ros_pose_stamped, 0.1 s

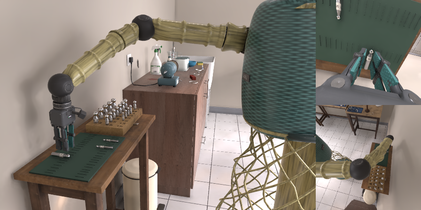R 901 20 63, 5 -2 -100, 38 92 0, 22. Camera 631 942 510, -9 -95 -31, -100 9 0
pose: {position: {x: 0.9010, y: 0.0204, z: 0.0631}, orientation: {x: 0.194, y: 0.981, z: -0.006, w: 0.027}}
gripper: {position: 0.0222}

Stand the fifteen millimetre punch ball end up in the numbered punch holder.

pose: {position: {x: 0.9021, y: 0.0231, z: 0.0530}, orientation: {x: 0.192, y: 0.981, z: -0.006, w: 0.027}}
